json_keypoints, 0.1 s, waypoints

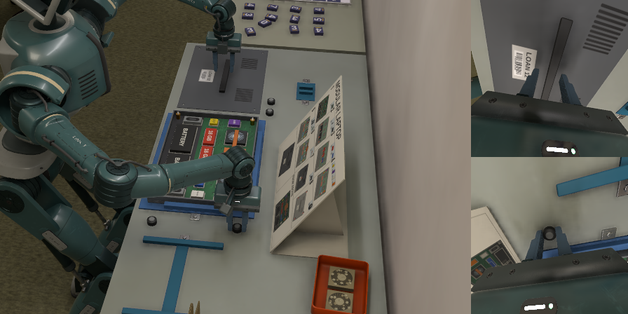R 537 -245 9, 1 -1 -100, -100 -1 -1, 24. L 407 446 33, 1 0 -100, 100 2 1, 42. Base. Camera 658 -1420 1220, -8 76 -64, 99 12 2
{"right": {"points": [536.7, -244.7, 129.3, 559.5, -245.1, 9.4, 515.2, -245.7, 9.2]}, "left": {"points": [406.7, 446.0, 152.5, 438.1, 446.9, 32.7, 376.6, 445.4, 32.4]}, "base": [0.0, 0.0, 0.000]}

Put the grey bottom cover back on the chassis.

{"right": {"points": [537.0, -245.8, 129.7, 558.1, -245.2, 9.7, 516.7, -245.6, 9.6]}, "left": {"points": [411.7, 447.3, 142.5, 443.1, 447.5, 22.7, 381.5, 446.0, 22.4]}, "base": [0.2, -0.1, 0.000]}
